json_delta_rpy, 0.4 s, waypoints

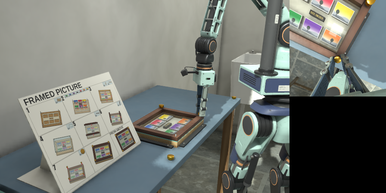R 15 358 64, 0 0 -100, 100 9 0, 22. Base. Camera -1239 781 516, 95 -13 -29, -13 -99 2

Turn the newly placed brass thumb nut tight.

{"arm": {"position": {"x": -1.0, "y": 0.0, "z": -1.0}, "rotation": {"roll": 0.0, "pitch": 0.0, "yaw": -38.7}, "grip": 0.08}, "base": {"forward": -0.1, "left": 0.0, "turn_left": 0.0}}
